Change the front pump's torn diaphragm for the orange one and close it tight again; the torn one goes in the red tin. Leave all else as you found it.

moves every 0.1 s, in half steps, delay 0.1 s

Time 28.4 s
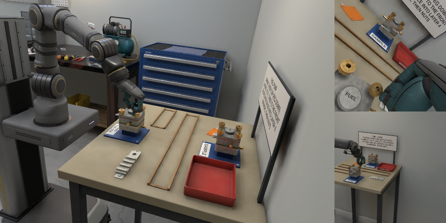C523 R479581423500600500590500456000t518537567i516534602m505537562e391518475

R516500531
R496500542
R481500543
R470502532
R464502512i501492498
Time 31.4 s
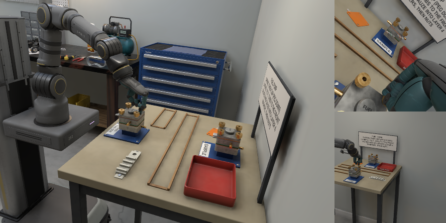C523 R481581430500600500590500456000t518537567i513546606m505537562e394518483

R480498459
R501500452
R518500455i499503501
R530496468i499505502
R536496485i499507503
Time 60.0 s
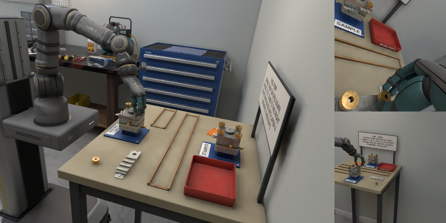C523 R481580427500600500552500415018t512524605i518554606m503555605e394518477

R497502500501444501500t500499500m500495500
R497502500501418501500t501504499i500497499m500499499
R499502499500398500500t501508498i499495498m500498499
R499500499499386499500t501512496i499492497m500497498
R500498497500380497500
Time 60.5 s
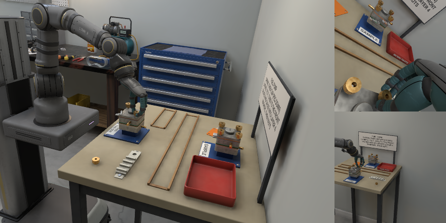C523 R481581427499600501580502440013t513526605i518551606m503552605e392517479

R500498497500370497500t500510497
R500498497502362496500m501496498e525522404
R500490497502388496500
R499478496502430496500
R488466481500476497500
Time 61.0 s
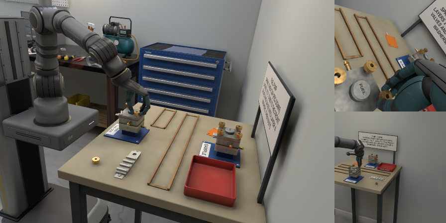C523 R480581427499600500598501520012t513527604i518551606m503552605e395520466

R474460461500508500500
R449468427500530500500
R427480398501546501500
R412504376501554501500
R408528372500558500500
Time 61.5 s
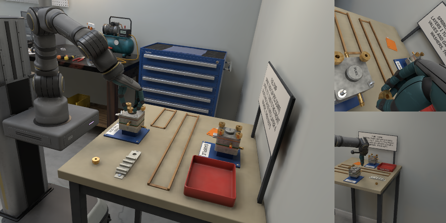C523 R474575418500600500598500520012t513527604i518551606m504552605e394520465

R422570392500558500500
R444610424500558500500
R467630457500550500500
R485628481499538501500
R494602494499522501500
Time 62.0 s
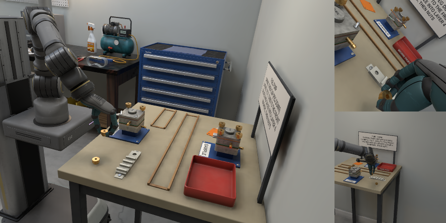C523 R461586399500600501599500485012t512527604i518551606m504552605e392520463

R499572499
R500542500
hold
hold
hold
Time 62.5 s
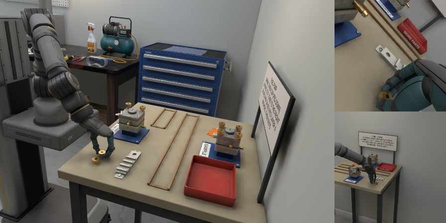C523 R459603398500600500596500472012t512527604i518551606m504552605e392522459

hold
Rt500506498i500495498m500498499
R501502499t500501500i500499500m500499500
Rt500499500i500501500m500501500
Rt500499500i500502500m500502500
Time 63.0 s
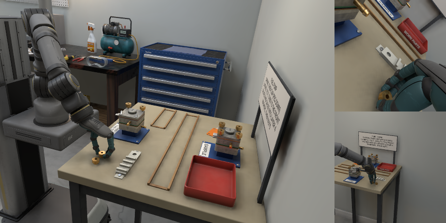C523 R459603398500600500596500472014t512525604i518551606m503552605e393522459

R500500500t500498500i500503500m500503500
R500496500500502500500t500498500i500503500m500503500
R500474500500506500500t500494500i500508500m500506500
R501446501500512500500t501495500
R503406503500526500500
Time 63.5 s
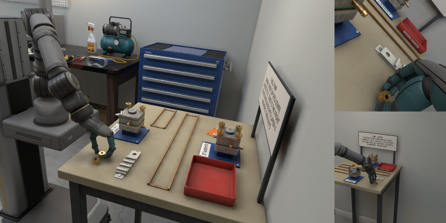C523 R459603398500600500596500471020t512523605i518555606m503556605e392521460

R505376509500544500500i500502500m500501500
R522366534500556500500
R540376565500564500500
R563412600500568500500
R577448623500570500500
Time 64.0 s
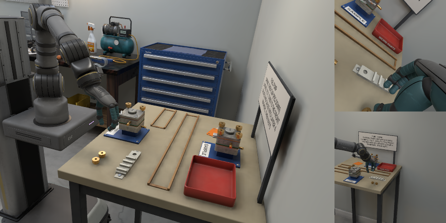C523 R463579404499600500582501443028t513519604i518560606m503560605e391518474

R586478639500570500500
R589492642500568500500
R586500636499566499500
R577506620497560497500
R555520586497546497500
